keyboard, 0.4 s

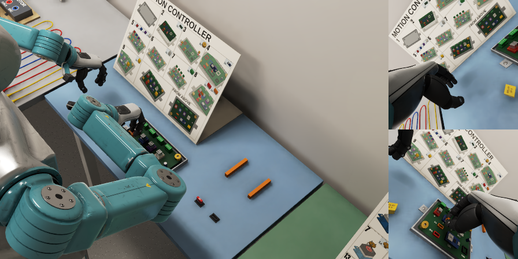R -163 1041 827, 6 100 6, 75 -9 65, 1, tips 16 38 124, 22 53 125, 4 53 125. L -293 1037 1000, -6 100 -2, -74 -6 -67, 36, tips 15 -21 124, 21 -72 125, 5 -72 125. Base. Camera 1917, 1 78 63, 100 -1 0

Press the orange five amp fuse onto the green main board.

R> d1 f16 w1 x1
